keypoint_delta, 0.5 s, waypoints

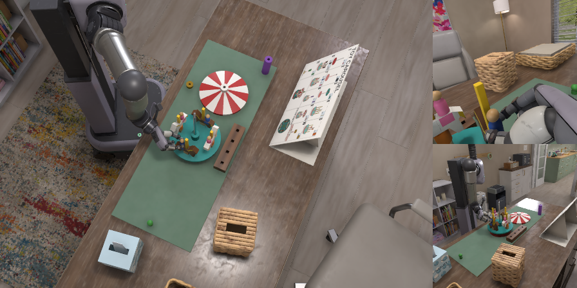R -74 1538 582, 86 51 5, 7 -2 -100, 7, tips 13 23 104, 13 48 105, 5 38 53, -8 36 47. Base. Camera 1671, 3 93 35, 100 -4 0

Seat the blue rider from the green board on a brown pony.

R500510500500499492499500507t501512497i502489496m500500500r500500500 B500500500
